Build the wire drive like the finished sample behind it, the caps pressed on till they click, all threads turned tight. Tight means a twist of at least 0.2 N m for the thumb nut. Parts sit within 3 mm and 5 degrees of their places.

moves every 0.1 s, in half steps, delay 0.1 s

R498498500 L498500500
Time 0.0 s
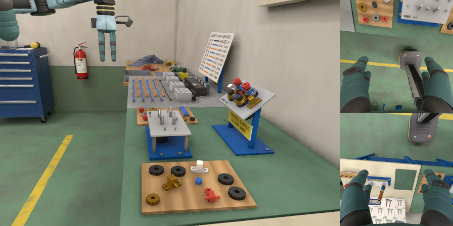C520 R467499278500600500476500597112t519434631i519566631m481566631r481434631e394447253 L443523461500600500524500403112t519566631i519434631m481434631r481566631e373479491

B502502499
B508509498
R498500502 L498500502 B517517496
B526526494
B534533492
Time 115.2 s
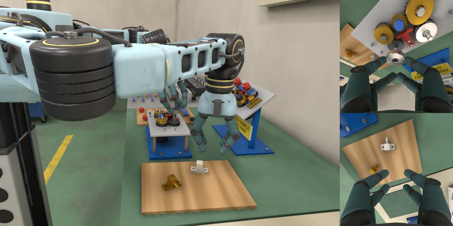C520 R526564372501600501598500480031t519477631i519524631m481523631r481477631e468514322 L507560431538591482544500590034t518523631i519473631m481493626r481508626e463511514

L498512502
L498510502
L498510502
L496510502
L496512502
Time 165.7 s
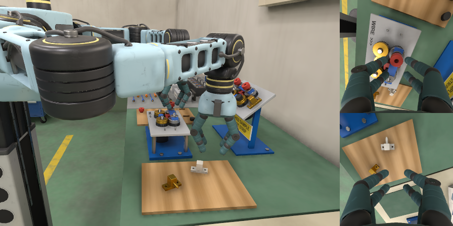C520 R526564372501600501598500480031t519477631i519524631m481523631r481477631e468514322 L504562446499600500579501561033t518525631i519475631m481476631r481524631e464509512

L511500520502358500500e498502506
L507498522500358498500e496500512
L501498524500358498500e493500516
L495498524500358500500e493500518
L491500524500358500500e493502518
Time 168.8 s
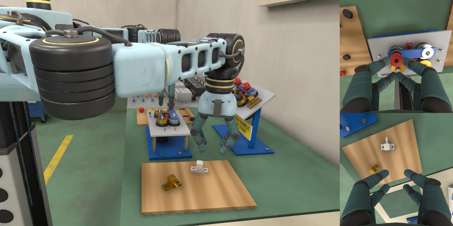C520 R526564372501600501598500480031t519477631i519524631m481523631r481477631e468514322 L496562450499600500504500400019t518517630i519483630m481495628r481505628e461509518

hold
L498498506500522500500
L500498510500550500500
L501498516500588500500e496496510
L505498520498616500500e494496512
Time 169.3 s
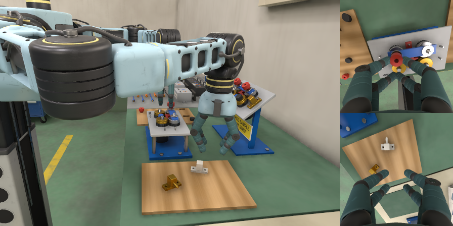C520 R526564372501600501598500480031t519477631i519524631m481523631r481477631e468514322 L496562450499600500492500400019t519517630i519483630m481495628r481505628e461509518

L509498520498634500500e494496512
L513498519498640500500e496500508
L517498515498642498500e500500502
L520498511498642498500e502500498
L520498505500642498500e504498492
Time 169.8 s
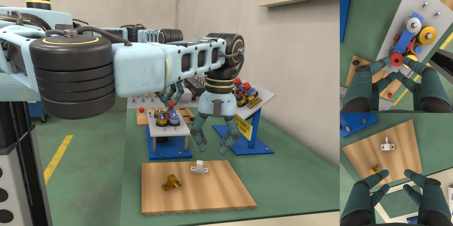C520 R526564372501600501598500480031t519477631i519524631m481523631r481477631e468514322 L499562454499600500413499450019t519517630i519483630m481495628r481505628e460509520

L520498501500642500500
L520498495500642500500
L518498491498642500500
L515498487498642500500t499482492i501528486e511500480
L511498482498642498500e511496478
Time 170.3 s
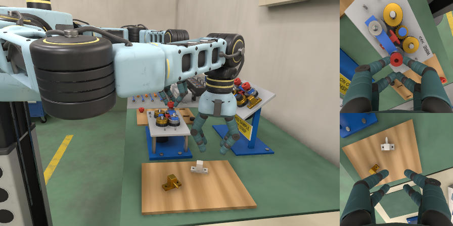C520 R526564372501600501598500480031t519477631i519524631m481523631r481477631e468514322 L504563454499600500422499563019t519517630i519483631m481495628r481505628e462509517

L507498480500642498500i501528486e511496478
L503498480500642498500i501528486e511498478
L497498480500642500500i501528486e509500480
L493498480500642500500t500482493i501528486e507500482
L487498481500642500500i501528486e507502486
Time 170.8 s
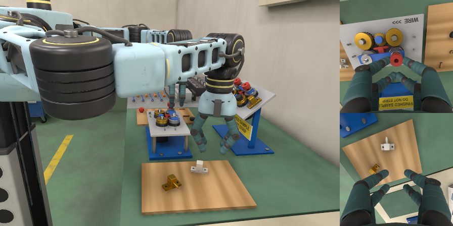C520 R526564372501600501598500480031t519477631i519524631m481523631r481477631e468514322 L506563449500600500519500598019t518517630i519483631m481495628r481505628e464509513

L483498483500642500500i502528486e504502490
L480498487498642500500i502528486e502502494
L476498491498642500500i502528486e500500500
L476498497498642500500i502528486e498500506
L474498501500642500500i502528486e498500506
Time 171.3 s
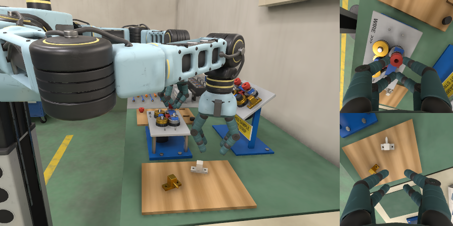C520 R526564372501600501598500480031t519477631i519524631m481523631r481477631e468514322 L503563445499600500592501539019t518518630i519483631m481495628r481505628e464509512

L476498505500642500500i502528486e496500510
L476498509500638500500i502528486
L482498511500616500500i502528486
L486498511500588500500t500486495i501522491m500515492r500485492
L492498508500552500500t500495499i500508498m500505498r500495498
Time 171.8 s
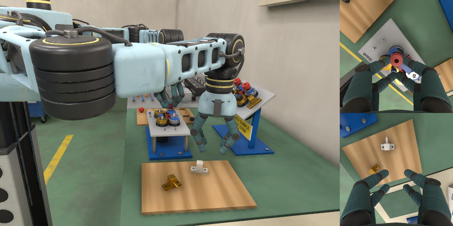C520 R526564372501600501598500480031t519477631i519524631m481523631r481477631e468514322 L498563446499600500580501440019t518518630i519483630m481495628r481505628e463509514

Lt500501500i500499500m500499500r500501500
Lt500503500i500497500m500497500r500503500
Lt500504500i500496500m500496500r500504500
hold
Lt500501500i500499500m500493501r500507501
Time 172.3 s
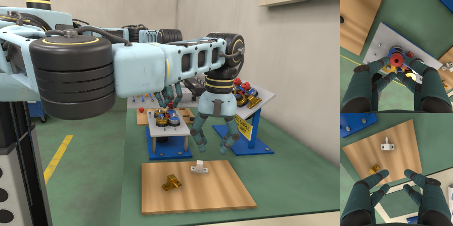C520 R526564372501600501598500480031t519477631i519524631m481523631r481477631e468514322 L497562447499600500565501424025t518521631i519480631m481492629r481508629e463509515

Lt500499500m500491502r500510502
L498500502500496498500t500502500i500497500m500487502r500513502
L500500500500478498500t500503500r500511501
L502500496500452500500m500492501
L508498492500414500500e506496488
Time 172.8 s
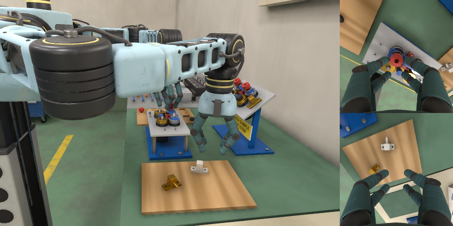C520 R526564372501600501598500480031t519477631i519524631m481523631r481477631e468514322 L498563447500600500570500429032t518524631i519476631m481478631r481522631e463510514

L514498493500384500500e507494486
L518498495500366500500
L520498499500360500500
L520500505500358500500
L520500509500358500500e502498496
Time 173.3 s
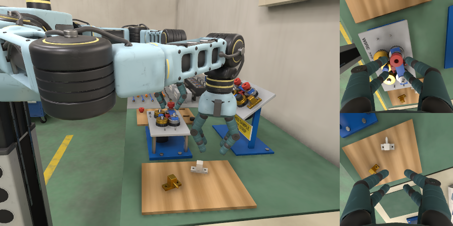C520 R526564372501600501598500480031t519477631i519524631m481523631r481477631e468514322 L502562445499600500599501511034t518525631i519475631m481475631r481524631e464509512

L516500513500358500500
L513498517500358500500
L509498520502358500500
L507498524502358500500e496498512
L501500524502358500500e493498514
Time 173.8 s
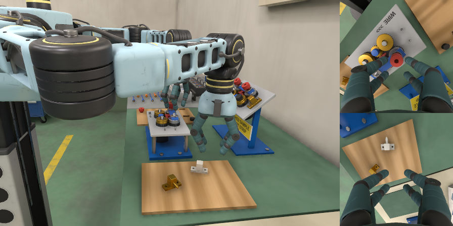C520 R526564372501600501598500480031t519477631i519524631m481523631r481477631e468514322 L505563448499600500536500593034t518525631i519475631m481475631r481524631e464509513

L497500524500358500500e493498516
L491500524500358500500e491500520
L487498522500360500500
L483498519500360500500
L479498515500358500500
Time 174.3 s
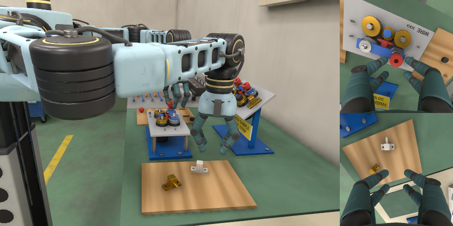C520 R526564372501600501598500480031t519477631i519524631m481523631r481477631e468514322 L505563452500600500443500582034t518525631i519475631m481475631r481524631e462509516

L478500511500358500500e493500514
L476500507500358500500e494498512
L476498501500358500500e496496508
L476498497500358502500e498500504
L476498491500358502500e502498498
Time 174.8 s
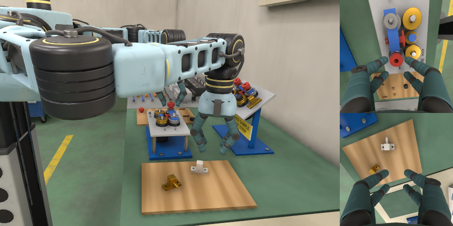C520 R526564372501600501598500480031t519477631i519524631m481523631r481477631e468514322 L500563454500600500403500477034t518525631i519475631m481475631r481524631e460509520

L478500487500358502500t500497500i500503500m500503500r500497500
L483500483500358500500t500495499i500508498m500508498r500493499
L487500483500362500500t500497500i500503500m500503500r500497500
L491498486500384500500t500493498i500510497m500511497r500490497
L494498488500412500500t500488496i500519493m500519493r500482493
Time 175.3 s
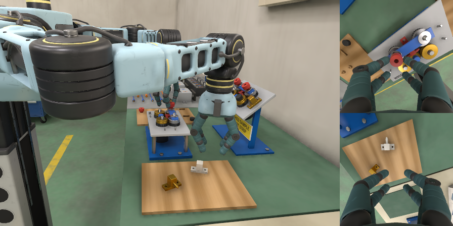C520 R526564372501600501598500480031t519477631i519524631m481523631r481477631e468514322 L497563451500600500473500404026t518521631i519480630m481480630r481520630e461510519

L496498492500448500500t500482493i500527488m500527488r500474488
Lr500480491
L498498500t500482493i500526488m500513493r500486494
Lr500487494
hold
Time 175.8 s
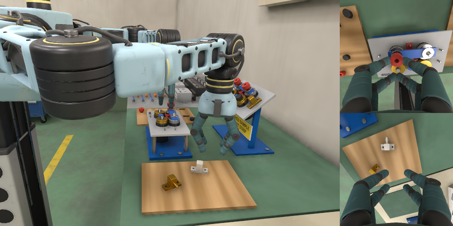C520 R526564372501600501598500480031t519477631i519524631m481523631r481477631e468514322 L496563450500600500504500400019t518518630i519483630m481495626r481506626e461510518

Lm500513493
hold
L498498502500504500500
L498498506500522500500e500492502
L498498510500548500500
L501498516500586500500
L505498518500616500500
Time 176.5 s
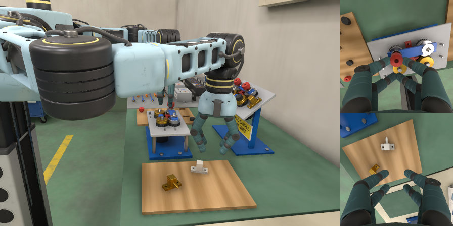C520 R526564372501600501598500480031t519477631i519524631m481523631r481477631e468514322 L496563450499600500486500401019t518518630i519483630m481495626r481506626e461509518

L509498520498634500500
L513498519498640500500e496496510
L515500515498642498500
L518498511500642498500
L520498505500642500500
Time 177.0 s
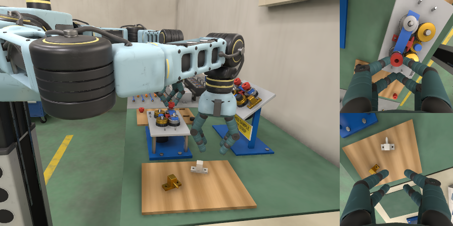C520 R526564372501600501598500480031t519477631i519524631m481523631r481477631e468514322 L499563454500600500408500460019t518518630i519483630m481495626r481506626e460509520

L520498501500642500500
L518500495498642500500e509496486
L516500491498642500500
L515498487498642500500i500527487
L511498484500642498500
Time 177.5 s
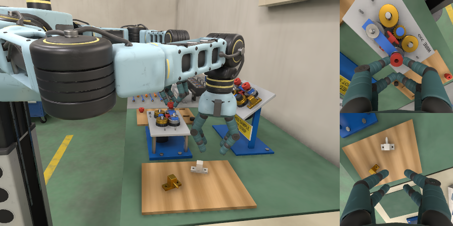C520 R526564372501600501598500480031t519477631i519524631m481523631r481477631e468514322 L504563453499600500429500570019t518518630i519483630m481495626r481506626e462509517

L507498482500642498500
L503498480500642498500e511496478
L497498480500642500500e509494480
L493498480500644500500e507498482
L487498481500644500500e507500486
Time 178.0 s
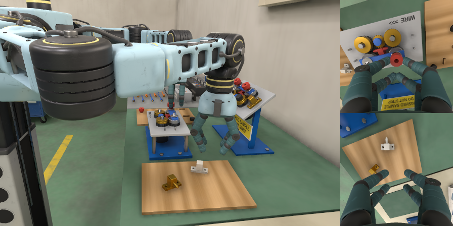C520 R526564372501600501598500480031t519477631i519524631m481523631r481477631e468514322 L506563449500600500518500598019t518518630i519483630m481495626r481506626e463509513

L483498483498642500500e504500490
L480498487498642500500e502498496
L478498491498642500500
L476498497500642500500
L474498501500642500500
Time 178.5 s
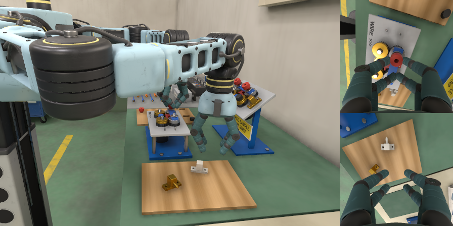C520 R526564372501600501598500480031t519477631i519524631m481523631r481477631e468514322 L502563445499600500598501518019t518518630i519483630m481495626r481506626e464509512

L476500505500642498500e496498512
L476498509498638500500
L482498511498616500500
L486498511500588500500t500487496i500521491m500510495r500490495
L492498508500552500500t500495499i500507498m500503499r500497499
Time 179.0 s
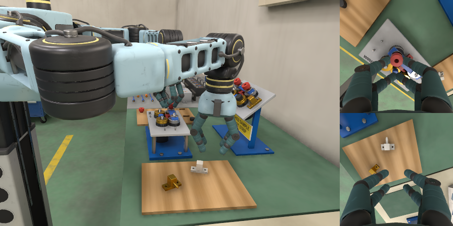C520 R526564372501600501598500480031t519477631i519524631m481523631r481477631e468514322 L498563446499600500572500431019t518518630i519483630m481495626r481506626e463509515

Lt500501500i500499500m500499500r500501500
Lt500502500i500498500m500498500r500502500
L498500502
hold
L498500502500496500500t500503500i500496500m500495501r500505501
L500500498500476500500t500505500i500494500m500488503r500512503
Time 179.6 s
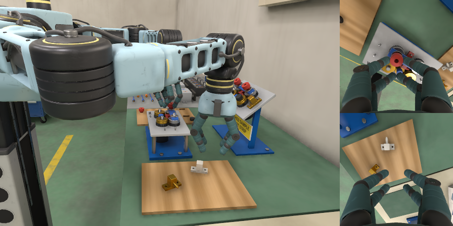C520 R526564372501600501598500480031t519477631i519524631m481523631r481477631e468514322 L497563447499600500564500424024t518521630i519480630m481492626r481508626e463509515

L502500496500450500500i500495501m500487504r500513504
L508498492500414498500t500502500m500488503r500512503e506494488
L514498493500386498500t500500501r500508502
L518498495500366500500m500495501
L520500499500360500500
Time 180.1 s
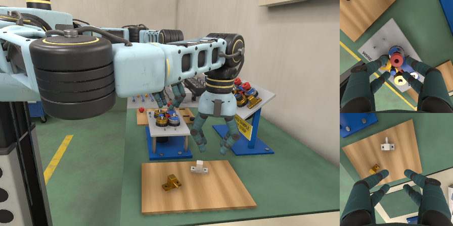C520 R526564372501600501598500480031t519477631i519524631m481523631r481477631e468514322 L499563445500600500591500459034t518525631i519475631m481478630r481522630e463509513

L520500505500358500500e504502490
L520500509502358500500e502496494
L517498515500358500500e500496500
L513498517500358500500e500498502
L509498520500358500500e498500506
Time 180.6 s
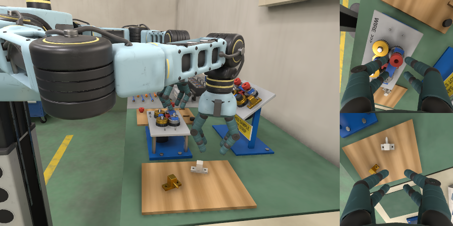C520 R526564372501600501598500480031t519477631i519524631m481523631r481477631e468514322 L504563446500600500572500569034t518525631i519475631m481476631r481524631e464509512

L505498522500358500500
L501498524500358500500
L497500524500360500500
L491500524500360500500e491500520
L487500522500358500500e491494520
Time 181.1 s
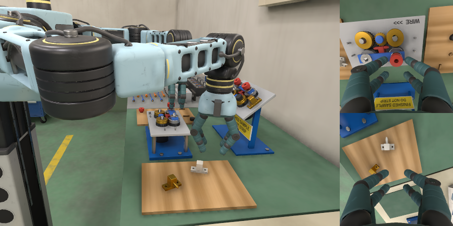C520 R526564372501600501598500480031t519477631i519524631m481523631r481477631e468514322 L505563451500600500472500596034t518525631i519475631m481476631r481524631e462510515

L483498519500358500500
L479498515500358502500
L478498511500358502500
L476500507500358502500
L476500501502358500500e496502508
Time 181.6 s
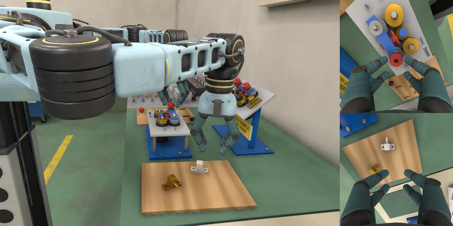C520 R526564372501600501598500480031t519477631i519524631m481523631r481477631e468514322 L502563454500600500405500531034t518525631i519475631m481476631r481524631e461509519

L476500497500358500500e498494506
L476498491500358500500
L478498487500358500500t500499499i500501499
L483498483500358500500t500494499i500509498m500508499r500493499
L487500483500362500500t500497500i500504500m500503500r500497500
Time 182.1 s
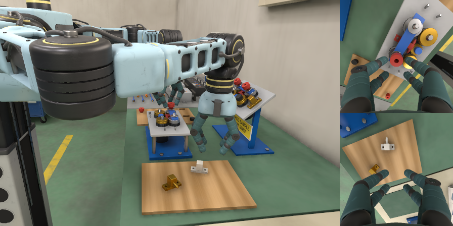C520 R526564372501600501598500480031t519477631i519524631m481523631r481477631e468514322 L497563453500600500436500423033t518524631i519475631m481476631r481524631e460509520

L493500486500384500500t500493498i500510497m500510497r500490497e506502488
L494500488500412500500t500487496i500519493m500519493r500481493e506496488
L496498492500448500500t500482492i500526488m500526488r500474488
Lt500484493m500520490r500480491
Lt500482493i500526488m500513494r500487494
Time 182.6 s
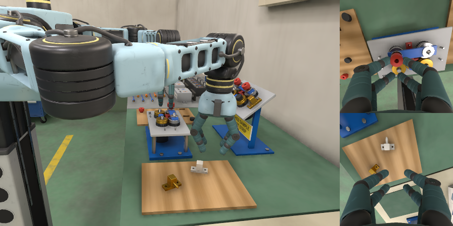C520 R526564372501600501598500480031t519477631i519524631m481523631r481477631e468514322 L496563450500600500503500400019t518518629i519482629m481494625r481506625e461509518

hold
hold
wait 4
L496496506500522500500t501476489i500536479m500522486r500478486
L498496510500548500500t501474487i500538476m500524483r500476484
L499496516500586500500t500473487i500539476m500525483r500475483
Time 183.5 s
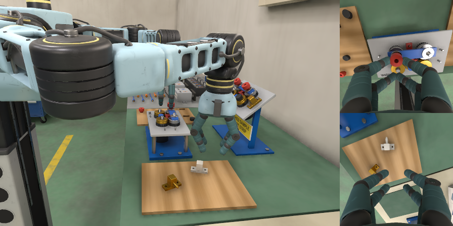C520 R526564372501600501598500480031t519477631i519524631m481523631r481477631e468514322 L496563450500600500497500400019t519517630i519483630m481495626r481505626e461509518

L503496520498614500500
L509498520498634500500e496496510
L511498518498640500500
L515498515498642498500
L518498511498640498500
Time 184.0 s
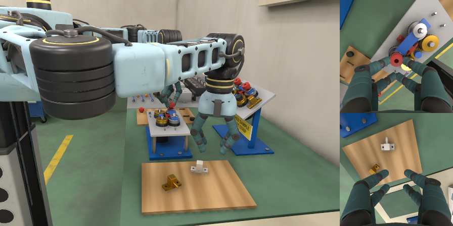C520 R526564372501600501598500480031t519477631i519524631m481523631r481477631e468514322 L498563454499600500420499441018t518517630i519483630m481495626r481505626e460509520

L520498507500640498500
L520498501500642500500e506494490
L518496497500642500500
L518496493500642500500
L514498489498640500500i500540475
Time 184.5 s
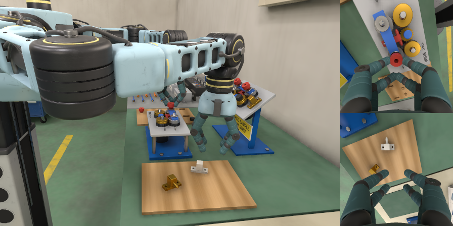C520 R526564372501600501598500480031t519477631i519524631m481523631r481477631e468514322 L503563454499600500406499533018t518517630i519483630m481495626r481505626e461509518

L511498484498640500500
L507498482498640500500e511498478
L503496480500642498500e511494478
L497496478500642498500e509494480
L493496478500642498500e509498482
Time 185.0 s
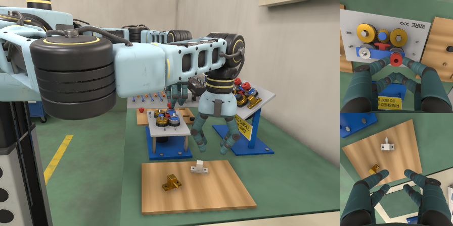C520 R526564372501600501598500480031t519477631i519524631m481523631r481477631e468514322 L506563450500600500495500600018t518517630i519482630m481495626r481505626e463509514

L489498482500642500500e507498486
L485498483500642500500
L480498487500642500500
L476498489500640500500
L474498495500640500500
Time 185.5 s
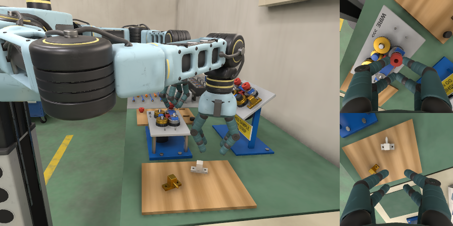C520 R526564372501600501598500480031t519477631i519524631m481523631r481477631e468514322 L504563446500600500586500552018t518517630i519483630m481495626r481505626e464509512

L474498499500636500500e498498506
L478498503498616500500e498498506
L482498505500590500500e498496506
L488498506500554500500
L498500502500500500500
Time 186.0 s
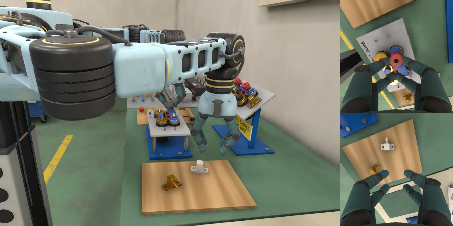C520 R526564372501600501598500480031t519477631i519524631m481523631r481477631e468514322 L500563445500600500596500472019t520517630i519483630m481495626r481505626e463509513

hold
hold
hold
hold
Lt499474487i501538476m500524484r500477484
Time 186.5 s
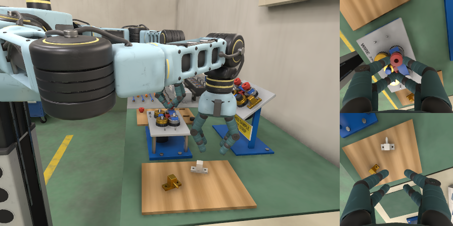C520 R526564372501600501598500480031t519477631i519524631m481523631r481477631e468514322 L500563445500600500596500473019t519517630i519483630m481495626r481505626e463509513

Lt500487495i500520491m500512493r500488493
Lt500501500i500499500m500499500r500501500
Lt500502500i500498500m500498500r500502500
Lt500504500i500496500m500496500r500504500
Lt499508500i500492500m500488502r500512502
Lt499509500i500491500m500485503r500515503
Lt499504501i500495501m500486504r500514504
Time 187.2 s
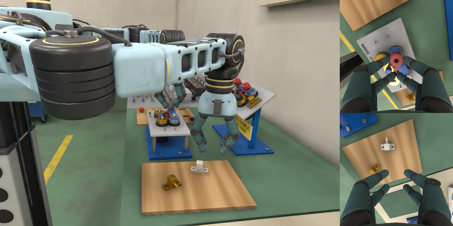C520 R526564372501600501598500480031t519477631i519524631m481523631r481477631e468514322 L500563445500600500596500472029t520522630i519478630m481490627r481510626e464509513

Li500499501m500490503r500510503
L496490502r500506502
L496478504500498500500t500501500i500499500m500495501r500505501
L491462516500488500500t500501500i500499500
L485452533500474500500
